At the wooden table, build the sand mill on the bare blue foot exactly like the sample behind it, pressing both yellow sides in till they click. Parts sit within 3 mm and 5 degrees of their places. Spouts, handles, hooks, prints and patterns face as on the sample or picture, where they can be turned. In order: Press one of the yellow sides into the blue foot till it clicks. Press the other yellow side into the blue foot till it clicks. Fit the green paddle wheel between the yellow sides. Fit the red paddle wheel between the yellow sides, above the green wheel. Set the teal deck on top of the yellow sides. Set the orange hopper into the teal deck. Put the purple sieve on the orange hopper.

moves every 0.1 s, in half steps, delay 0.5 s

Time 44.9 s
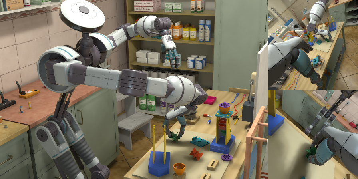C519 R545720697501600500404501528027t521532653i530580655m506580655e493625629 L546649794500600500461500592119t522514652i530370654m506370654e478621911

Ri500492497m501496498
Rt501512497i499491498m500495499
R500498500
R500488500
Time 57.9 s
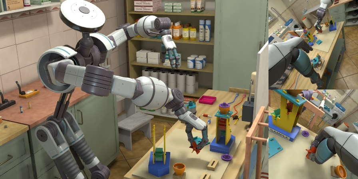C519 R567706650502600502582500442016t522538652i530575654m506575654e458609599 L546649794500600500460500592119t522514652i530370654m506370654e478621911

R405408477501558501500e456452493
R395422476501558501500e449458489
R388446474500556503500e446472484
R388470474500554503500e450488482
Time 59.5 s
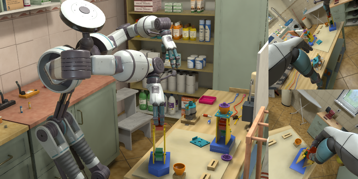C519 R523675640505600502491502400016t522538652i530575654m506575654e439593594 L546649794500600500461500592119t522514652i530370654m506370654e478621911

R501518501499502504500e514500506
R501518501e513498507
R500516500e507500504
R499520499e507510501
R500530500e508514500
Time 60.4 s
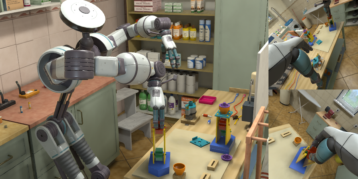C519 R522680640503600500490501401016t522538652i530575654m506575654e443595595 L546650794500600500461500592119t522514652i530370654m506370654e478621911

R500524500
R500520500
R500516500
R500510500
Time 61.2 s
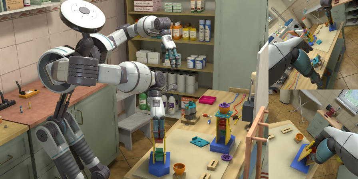C519 R522692640503600501490501401016t522538653i530575654m506575654e446601594 L546649794500600500460500592119t522514652i530370654m506370654e478622911

Rt500505499i499495499m500497499
R500500500t500499500i500499500m500499500
Ri500501500m500501500
hold
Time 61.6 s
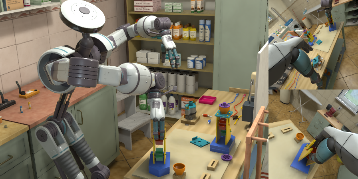C519 R522693640504600500490501401016t522538653i530575654m506575654e446601594 L546649794500600500461500592119t522514652i530370654m506370654e478622911

Rt500500499i500502500m500502500
Rt500499500m500502500
Rt500495500i500506500m500506500
R501498499t500490501i500512500m500513500
R501488499t500485500i500517499m500517499
R500476500t500491500i500511500m500511500
R500458500t500497500i500504500m500503500e490472504
R500442500t500502501i500499501 Le500498500
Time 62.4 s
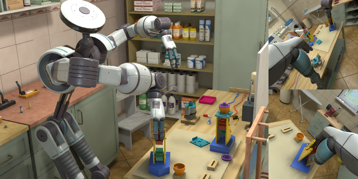C519 R522693640503600501490501401021t522536652i530577655m506577654e446601594 L546649794500600500461500592119t522514652i530370654m506370654e478622911

R501426504i500498500
R504420507497498500500
R513446515499494501500
R527466529499490501500
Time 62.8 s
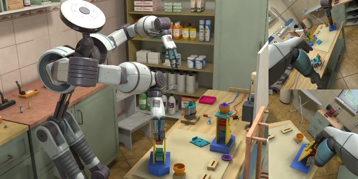C519 R522690640503600501490501401050t522523653i530593654m506593654e445599594 L546649794500600500461500592119t522514652i530370654m506370654e478622911

R547488552499484501500
R564498571496478501500
R573510583496476501500e587492551
R572518584497474500500e584490557
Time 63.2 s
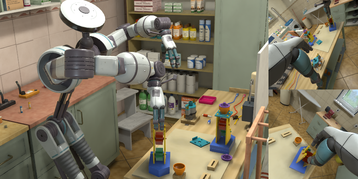C519 R523676641504600500491500400046t522525654i530591654m506592654e443591596 L546649794500600500461500592119t522514652i530370654m506370654e478621911

R570524583499474499500
R569528581499474499500
R569536578497476500500e578514560
R569540578496474499500e574514561
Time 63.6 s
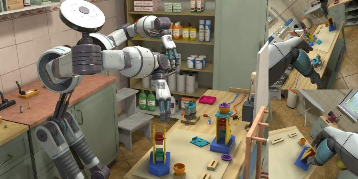C519 R531673650503600499501499400046t522525654i530591654m506592654e452590601 L546649794500600500461500592119t522514652i530370654m506370654e478621911

R567546577497474497500e569522559
R566548576497474497500e564526557
R562560571497474497500e561532555
R557566567497474497500e556538555
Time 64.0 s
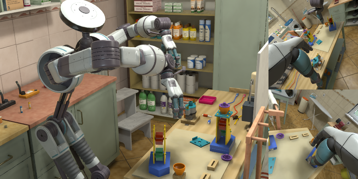C519 R546677667502600497519497402046t522525654i530591654m506592654e469590613 L546649794500600500460500592119t522514652i530370654m506370654e478621911

R552578559497476497500e550548546
R546580550499476496500e543548542
R533586538500478497500e531548528
R521574524500480497500e521542518
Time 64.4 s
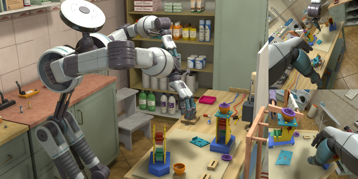C519 R559686683503600495536494407046t522525654i530591654m506592654e484594625 L546649794500600500461500592119t522514652i530370654m506370654e478621911

R510560510500486497500e513532510
R503546503500490497500e506526500
R500524500
hold
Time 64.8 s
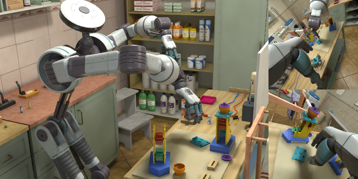C519 R570701695504600493551491415046t522525654i530591654m506592654e495602636 L546649794500600500460500592119t522514652i530370654m506370654e478621911

hold
hold
R500512500500498500500t500503499i500499500m500499500e499516493
R500522500t500506499i500496500m500496500e501536493
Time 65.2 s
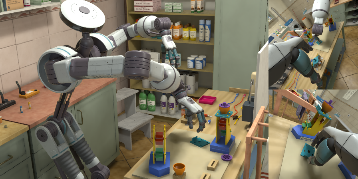C519 R573714699506600493561490421046t522525654i530591654m506592654e499610639 L546649794500600500461500592119t522514652i530370654m506370654e478621911

R499532499e500550489
R500534497i500496500m500496500e501544493
R500532497t499503500i500496500m500496500
R499528501i500496500m500496500
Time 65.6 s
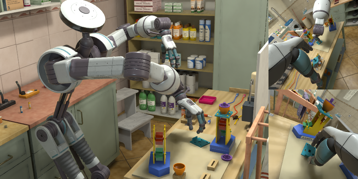C519 R573714699507600493561490421046t522525654i530591654m506592654e498610639 L546649794500600500461500592119t522514652i530370654m506370654e478621911

R499522501t500503500i500496500m500496500
R500518500t500503500i500496500m500496500
R500514500t500503500i500496500m500496500
R500508500t500503500i500496500m500496500
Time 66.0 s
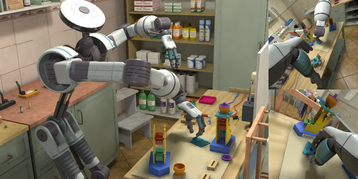C519 R573720699507600493561490422037t522530653i530587654m506588654e498618637 L546649794500600500461500592119t522514652i530370654m506370654e478621911

R500504500t500503500i500496500m500496500
Rt500503500i500496500m500496500
Rt500504500i500496500m500496500
Rt500504500i500495500m500496500
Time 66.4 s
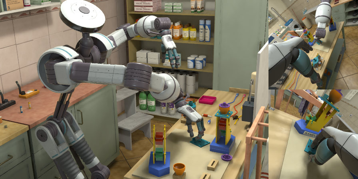C519 R573725699507600493561490422027t521534653i530581654m506582654e499622637 L546649794500600500461500592119t522514652i530370654m506370654e478621911

Rt500504500i500495500m500496500
Rt500504500i500495500m500496500
Rt500504500i500495500m500496500
Rt500504500i500495500m500496500
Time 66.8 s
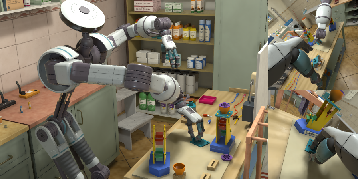C519 R573726699507600493561490422019t522537653i530576654m506577654e499622637 L546649794500600500461500592119t522514652i530370654m506370654e478621911

Rt500504500i500495500m500496500
Rt500499500i500499500m500496500
Rm500498500
Rt500507498i500495498
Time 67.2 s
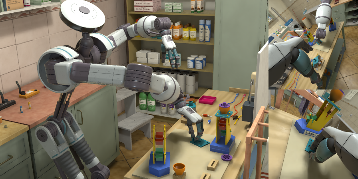C519 R573726699507600493561490422010t522542653i530571655m506573654e499622637 L546649794500600500461500592119t522514652i530370654m506370654e478621911

Rt501514496i499491497m500499499
Rt501518495i499488496m500497498
hold
Rt502516495m500495498
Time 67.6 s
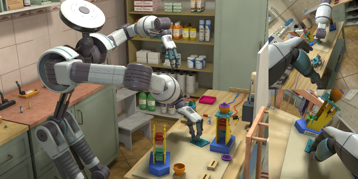C519 R573726699507600493561490422003t522544653i530567655m506568654e499622637 L546649794500600500461500592119t522514652i530370654m506370654e478621911

R500498500
R500490500i500488495
R500476500
R497460497500490500500e489468486
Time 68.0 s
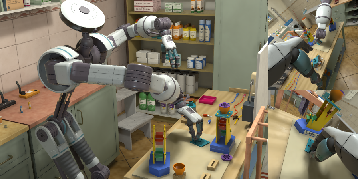C519 R573726699507600493561490422001t521546653i530566655m506568654e499622637 L546649794500600500461500592119t522514652i530370654m506370654e478621911

R494448492500478500500e476452471
R484438479500464500500e456438448
R474430466500452500500
R461426451500442500500
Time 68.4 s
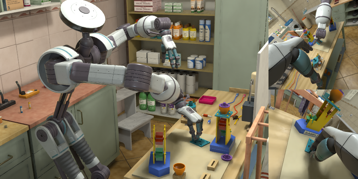C519 R573725699507600493561490422001t521546653i530566655m505568654e499621637 L546649794500600500461500592119t522514652i530370654m506370654e478621911

R454424441501436501500e381440390
R450426434501434501500e366442391
R447430431501434501500e353448398
R446434430501434501500e348458407
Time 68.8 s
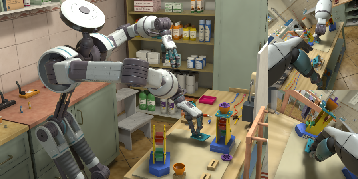C519 R572714696508599494574490434001t521546653i530566655m505568654e491610627 L546649795500600500461500592119t522514652i530370654m506370654e478621911

R446436430503434500500e351456427
R448450435501440501500
R457450441503446500500
R461458448503452503500
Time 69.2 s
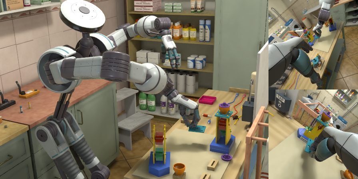C519 R563699685510599497596489473001t521546653i530565655m505568654e465598606 L546649794500600500461500592119t522514652i530370654m506370654e478621911

R468466452501460501500
R476470459501466501500e446476492
R476476462501470501500e447520477
R476474462501468501500i499489496m501494497e444562462
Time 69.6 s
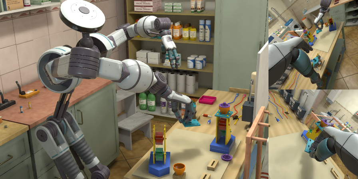C519 R553688673511599501599489511001t521546653i530565655m505568654e444592596 L546649794500600500461500592119t522514652i530370654m506370654e478621911

R468474455501464501500e439596454
R464472451501458501500e439604457
R458468445501454501500e444600465
R451468435500446503500e457588475
